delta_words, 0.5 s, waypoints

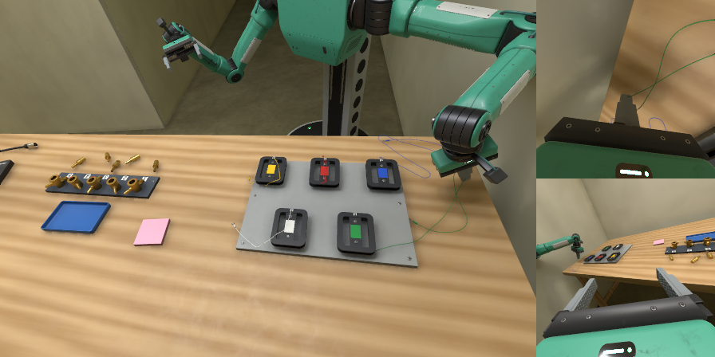R -363 402 982, 35 16 -92, -93 15 -33, 110. L 414 544 450, 44 89 15, -90 45 -1, 0. Camera 586, -10 74 67, 99 13 0

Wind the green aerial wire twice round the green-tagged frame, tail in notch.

R near 1 tipaway 0 L left 75 up 8 away 86 tipnear 3 ccw 5 tipleft 1
